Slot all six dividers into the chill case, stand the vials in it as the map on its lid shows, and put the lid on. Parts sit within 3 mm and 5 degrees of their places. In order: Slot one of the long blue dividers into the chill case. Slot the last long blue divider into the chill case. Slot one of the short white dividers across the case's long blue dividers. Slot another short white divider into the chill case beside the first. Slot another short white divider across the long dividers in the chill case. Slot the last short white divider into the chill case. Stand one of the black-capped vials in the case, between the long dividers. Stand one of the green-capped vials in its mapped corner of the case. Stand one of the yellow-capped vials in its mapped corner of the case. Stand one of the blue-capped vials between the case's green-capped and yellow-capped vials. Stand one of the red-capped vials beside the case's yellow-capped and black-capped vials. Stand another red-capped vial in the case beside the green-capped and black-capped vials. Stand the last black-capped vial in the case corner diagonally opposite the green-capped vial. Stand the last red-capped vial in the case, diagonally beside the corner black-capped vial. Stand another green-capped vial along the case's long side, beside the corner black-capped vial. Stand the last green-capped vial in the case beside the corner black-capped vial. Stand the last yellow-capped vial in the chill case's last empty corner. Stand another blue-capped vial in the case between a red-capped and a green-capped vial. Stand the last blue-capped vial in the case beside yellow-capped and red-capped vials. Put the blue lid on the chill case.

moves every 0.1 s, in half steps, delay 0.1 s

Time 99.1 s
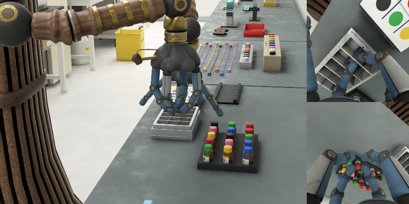C518 R513612584499600500543500590029t500476679i524500679m500524678r476500678e411549560 L519644670490599499522504598013t500516679i637500665m500483678r360500663e518520759

R531506550500516500500 L495430523502494500500i506500495m500500501
R529506551500516500500 L490428542502490500500m500503500e515458550
R531506550500518498500 L485442569502484498500r499500499e506462572
R531504550500518498500 L482462589502478498500e492474588
R531504550498516498500 L479474600502476498500
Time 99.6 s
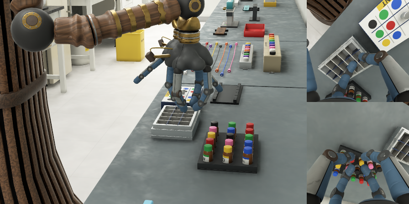C518 R523615597500600500557500582029t500476679i524500679m500524679r476500678e422554568 L517628681492600499512502599013t500516679i646500658m500483679r354500658e521510773

R531506550500516498500 L478480602504474499500m500501500
R531506550500516498500 L478482602504474499500
R531508548500518498500 L478482602504476497500e466478591
R533508548500518498500 L478482602504476497500e462476590
R533508546500516498500 L477482600502474498500e454478589
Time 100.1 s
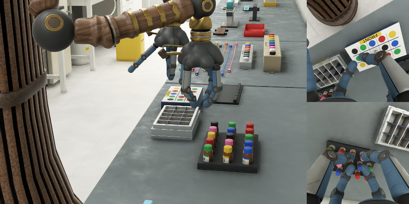C518 R532617611500600500570500571029t500476679i524500679m500524679r476500678e433557577 L512622710495600499487500599012t500516679i646500658m500484679r354500658e512505801

R531508546500516500500 L479482600502474498500
R528510545500516500500 L479482600504476497500
R524518539500514498500 L479482600504476497500
R521524534500512498500 L477482598502474498500
R518528526500510498500 L477482598502474498500e431464574
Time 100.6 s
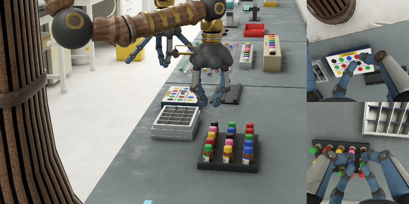C518 R541621623499600500580501560029t500476679i524500679m500524679r476500678e444557584 L507617738498600499463500593012t500516679i646500658m500484679r354500658e496499827

R513532522500508498500 L478482594502476498500
R508532513502506498500 L484484575502480498500
R505530507e509500505 L485488554502486498500
R502530502e508498501 L492494527
R500528498
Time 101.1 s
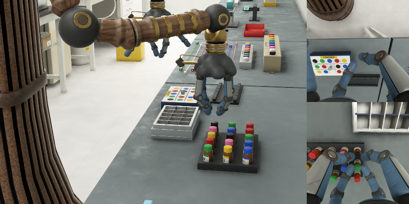C518 R545630628500600500583500555029t500476679i524500679m500524679r476500678e448557589 L502613759501600500446501584012t500516679i646500658m500484679r354500658e477490844

R500516498
hold
hold
hold
R496498499
